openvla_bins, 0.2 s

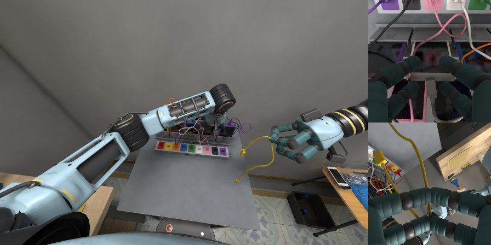R 233 68 334, -80 45 41, -32 27 -91, 0, tips 19 -3 107, 19 5 108, -19 5 108, -19 -5 108. L 134 12 594, 6 41 91, -99 -8 10, 21, tips 19 19 131, 19 -18 131, -19 -22 131, -19 21 131. Base. Camera 623, 0 -67 -75

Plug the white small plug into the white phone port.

128 128 128 128 128 128 0 128 128 128 128 128 128 128 128 128 128 128 128 128 122 124 128 125 128 48 128 128 128 128 128 128 128 130 128 128 127 128 128 128 128
